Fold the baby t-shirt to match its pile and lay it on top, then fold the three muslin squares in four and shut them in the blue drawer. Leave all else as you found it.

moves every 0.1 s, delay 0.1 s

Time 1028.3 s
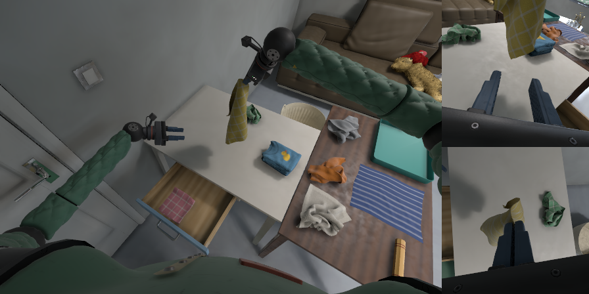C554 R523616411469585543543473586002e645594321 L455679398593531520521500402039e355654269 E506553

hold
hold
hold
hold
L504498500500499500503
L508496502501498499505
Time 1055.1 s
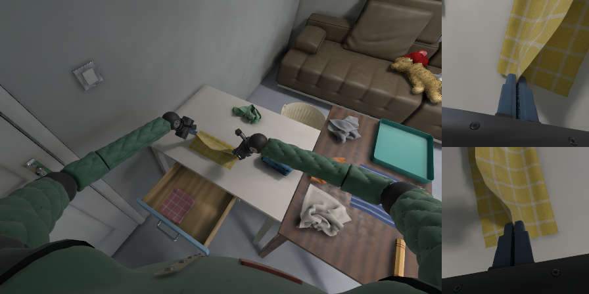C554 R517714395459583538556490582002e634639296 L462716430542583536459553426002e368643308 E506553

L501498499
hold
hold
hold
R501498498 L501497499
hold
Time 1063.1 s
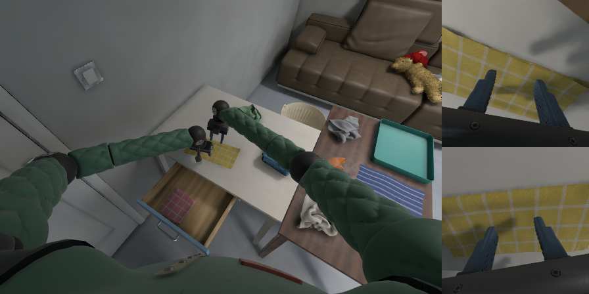C554 R493722419489598484595506469050e570641326 L478722398510597521404504528051e370633320 E506553

R496516498499507497500 L510516505499508503500
R498514498499504498500 L507514504500506502500
R499512498500502499500 L504512501
R501509499 L501510499
R501507498 L500507498500500500500
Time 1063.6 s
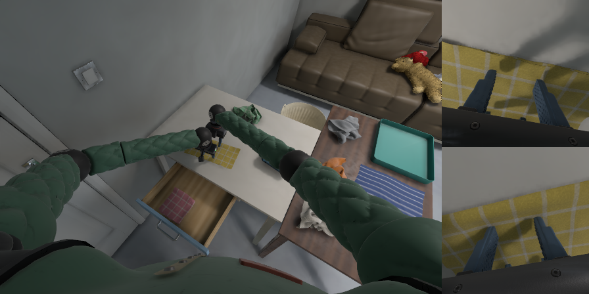C554 R490730419492598483591500459050e562641326 L482730400508598518409500541051e378635324 E506553

R500505499 L501505499
hold
R501500499 L501502499500500500497
L501502499500500500496
hold
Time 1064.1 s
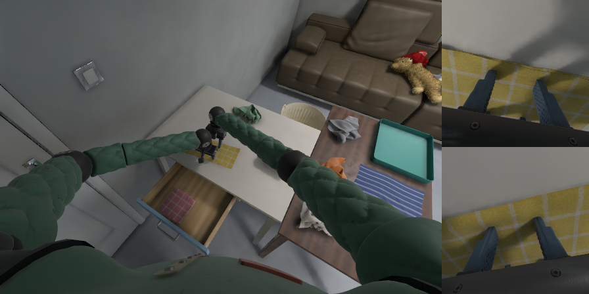C554 R490733420492598483591500459050e561641327 L482733401508598518409500541048e379636324 E506553

hold
hold
R501500498500500500490 L501501499500500500494
R501500498500500500490
R501500499500500500490
R501500499500500500490
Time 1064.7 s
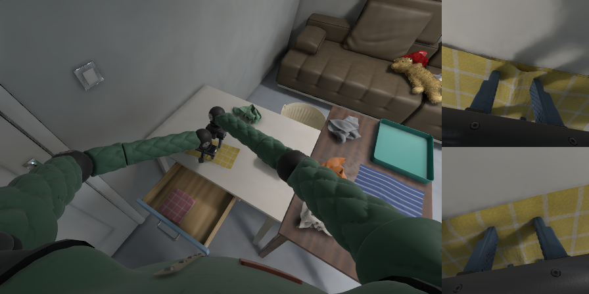C554 R490733420492598483591500459040e560641327 L482733401508598518409500541042e379636324 E506553

R502500498500500500504
R502500498
L501501499500500500503
hold
R501500498500500500490 L500501499500500500493
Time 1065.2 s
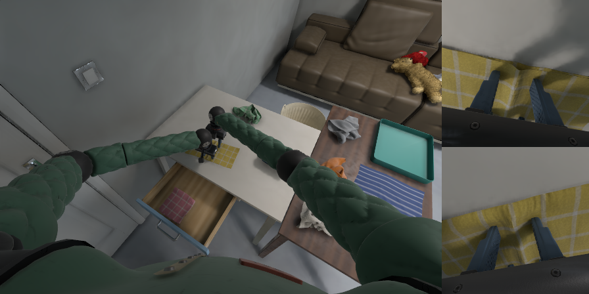C554 R490733420493598483591500459044e561641327 L482733401508598518409500541043e379636324 E506553

R501500498500500500490 L500501499500500500490
R501500498500500500490 L500501499500500500490
hold
R502500498500500501503
hold
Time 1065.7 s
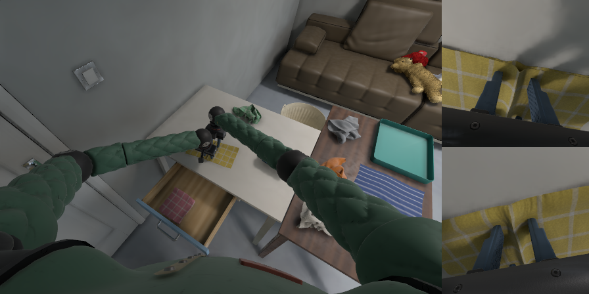C554 R490733420493598483591500459034e561641327 L482733401508598517409500541035e379636324 E506553

R502500498500500500496 L501501498500500500494
hold
hold
hold
R501500499500500500492 L500501499500500501493
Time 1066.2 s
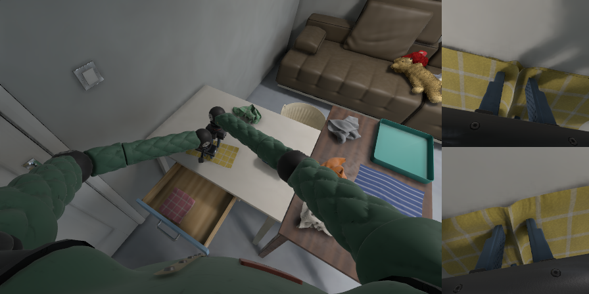C554 R491733420492598483591500459030e561641327 L482733401508598517409500541029e379636324 E506553

hold
hold
hold
R501500498500501500494 L501501498500500500494
hold
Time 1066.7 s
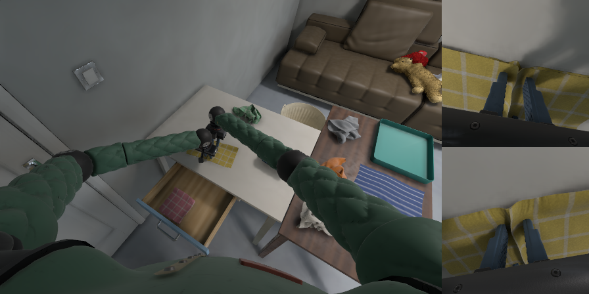C554 R490733420493598483591500459017e561641327 L482733401508598517409500541017e379636324 E506553

hold
hold
R501500498500500501494 L500501499500500500493
hold
hold
hold
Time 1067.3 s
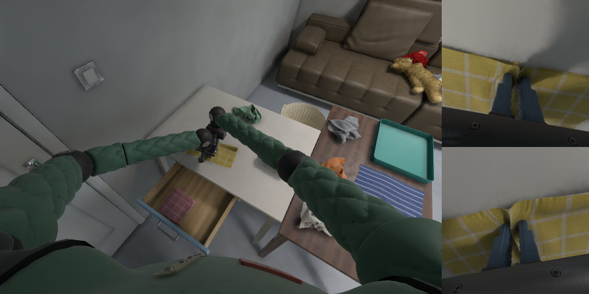C554 R490733420492598483591501459011e561641326 L482733401508598517409500541011e379636324 E506553

R501500499500500500496 L501501499501500500496
hold
R501500498500500500503 L501501498500500500504
hold
R502500498500500500495 L501501498500500500495
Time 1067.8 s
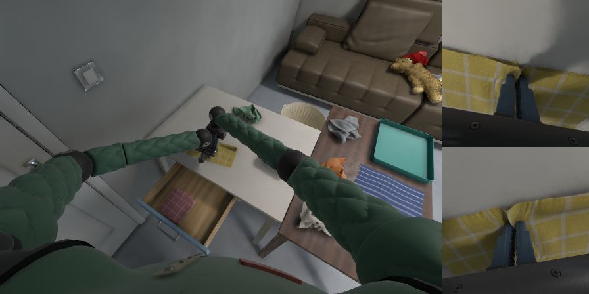C554 R490733420492598483591500459006e561641327 L482733401508598518409500541006e379636324 E506553

hold
hold
hold
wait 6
R501497498 L500499499
R501493498 L500495499
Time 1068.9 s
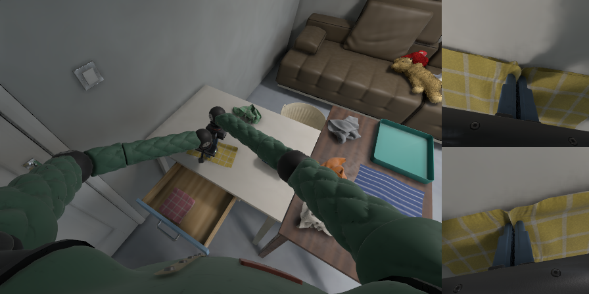C554 R490733420492598483591500459002e561641326 L482733401508598518409500541002e379636324 E506553

R501488499 L500489499
R501483499 L501483499e501493506
R501480498 L501480498e500492507
R501479498 L501479498
R501480499 L500481498
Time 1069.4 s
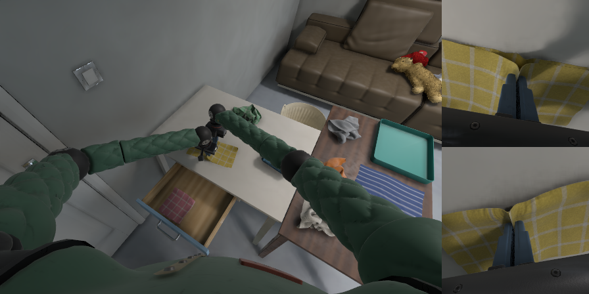C554 R491726419492598483591500459002e566640326 L482726400508598518409500541002e376633325 E506553

R500481499 L501481500
R500485499 L501486500
R501490499 L501490499
hold
R501497499
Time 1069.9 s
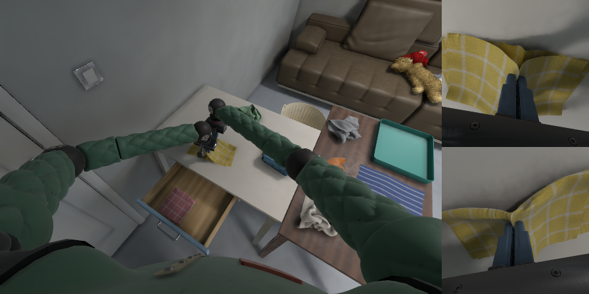C554 R490719419492598483591500459002e568639327 L482719400508598518409500541002e375631325 E506553

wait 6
L501499499
hold
hold
hold
R501501499499500500500 L501501499499500501500
R501503499498500501500 L501503499
R501506499498500501500 L501507499498500501500
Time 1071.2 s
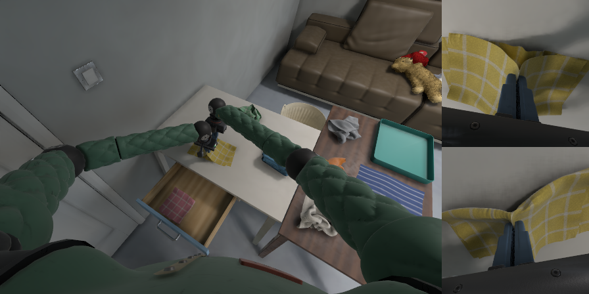C554 R491720419492598482591500459002e567639327 L482720400507598517409500541002e375631326 E506553

R501509498498500501510 L501509499497500501510
R500510498497500502506 L501509499496500502506
R500509498496500502514 L500509499496500502514
R501506499496500502500 L500507499497500502500
R501504499497500502517 L500505499497500502520
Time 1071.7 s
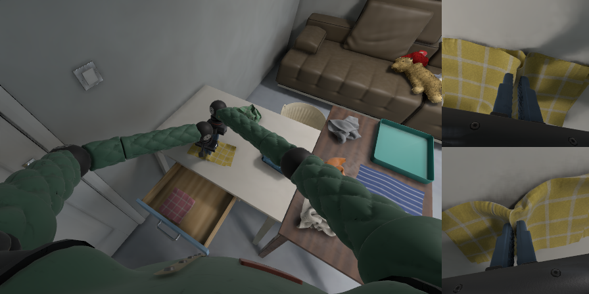C554 R490725419489597476591500459016e562638328 L482725400505599511409500541013e379633327 E506553

R501503498497500502500 L502504498497500501500
R501504498497500501504 L501504498497500501504
R501503498498500501500 L500505499497500502500
R501503498498500501500 L500504499497500502500
R501504498498500501500 L501504499
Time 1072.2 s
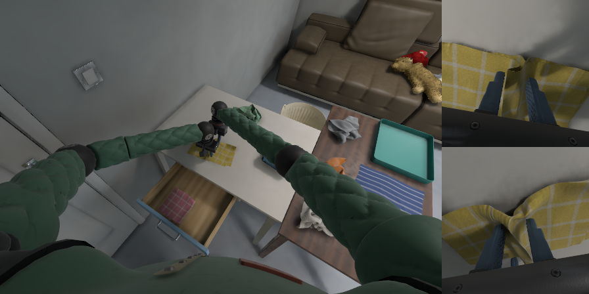C554 R490728419487595472591500459030e559637329 L482728400503600506409500541030e382634328 E506553

R500503498498500501500 L501504499499500501500
R501503498 L501505499
R501503498 L501505499
R502503498 L501505499
R501502498 L501504499
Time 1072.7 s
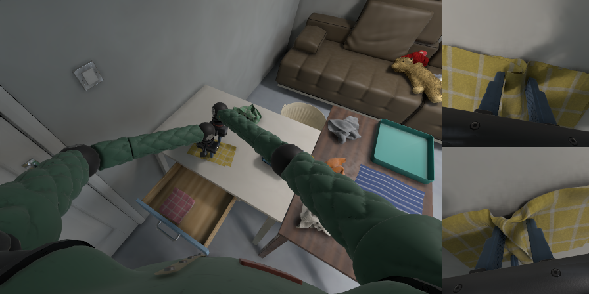C554 R491731419486594469591500459030e555636329 L482732400501600504409500541030e384635328 E506553

R501501499 L500502499e507500504
R501500499500500500509 L500501499500500500509
R501499498
hold
hold
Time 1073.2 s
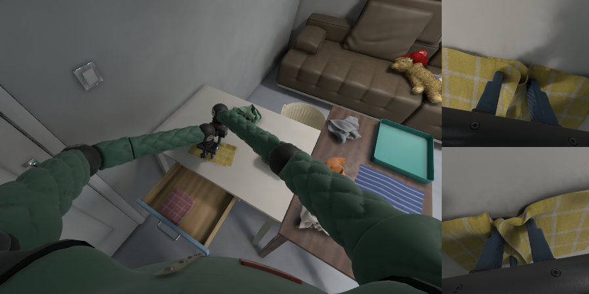C554 R491732419486594469591500459038e554636330 L482733401501600503409500541039e385635329 E506553

R501498498500500500510 L501500499500500500510
hold
R501498498501500500509 L500500498500500500510
hold
R501498498500500500510 L500500499500500500509
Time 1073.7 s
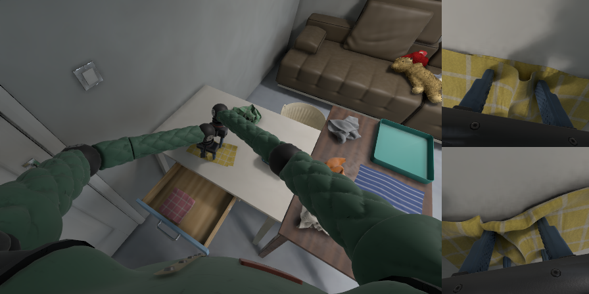C554 R491732419486594469591500459058e554636330 L482733401502600503409500541058e385635329 E506553

hold
R501498498500500500509 L500500499500500500510
hold
R501498499500500500510 L500500498500500500510
hold
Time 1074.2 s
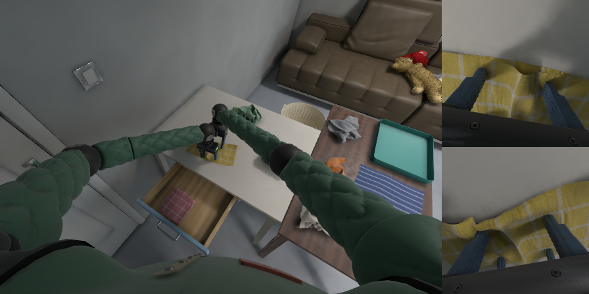C554 R491732419486594469591500459077e554636330 L482733401502600503409500541076e385635329 E506553

R500498498500500500509 L500500499500500500509
hold
R501498498500500500510 L501500499500500500510
hold
hold
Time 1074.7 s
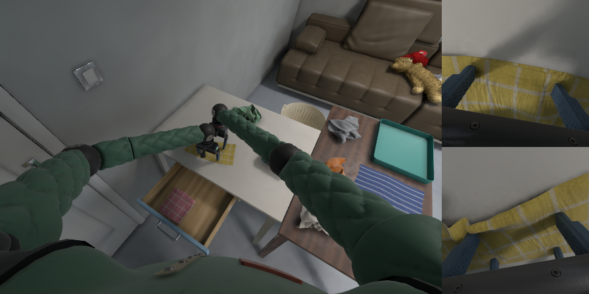C554 R491732419486594469591500459105e553636330 L482733401502600503409500541105e385635329 E506553

L500500498
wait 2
R501495498 L500497499500499500500
R501491498500500500492 L500493499500499500493
R500489499501499500495 L501490498500499500500
R500489499501498500473 L501490498500498500479
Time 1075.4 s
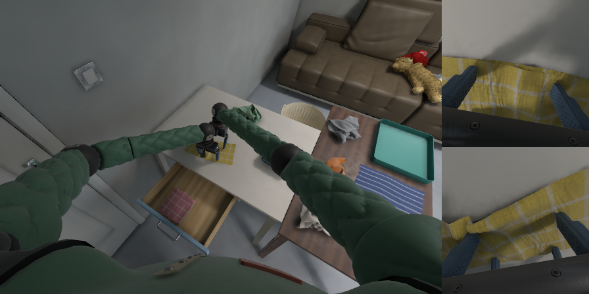C554 R490731419486594469591500459100e555636330 L482732400502600503409500540098e384634328 E506553

R499492499500496500500 L501493499500496500500
R498496500500494500460 L501497499500494500479
R494497500500492500460 L501499499500492500500
R494497500500491500479 L499499500500491500500
R494497500500492500500 L499498500501492501500
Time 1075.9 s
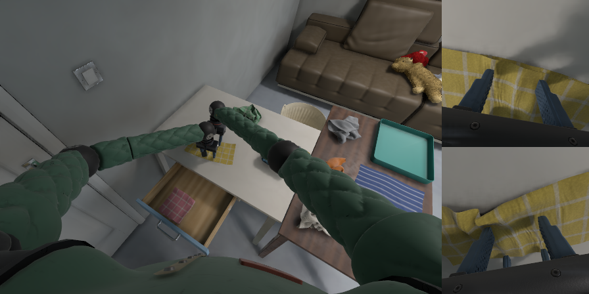C554 R488729420490594468596500471060e550633332 L482730400501600503404501529058e384635328 E506553

R497498499500494500500 L500498499501494501500
R498499498 L501500499500497500500
R502501498 L501503499
R502503497 L501506499
R501505497 L501507499
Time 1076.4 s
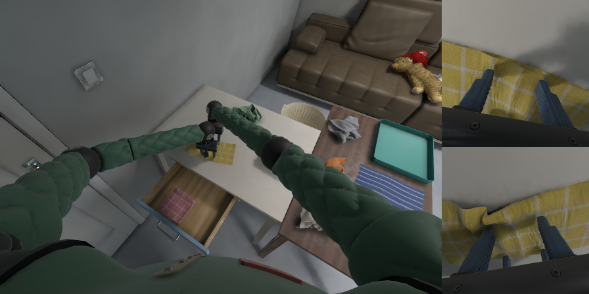C554 R487730421492594467597500476058e547631333 L482731401501600503403500524058e384636327 E506553

R501505496 L500506499
R500502496 L500504498
L500503498
hold
hold
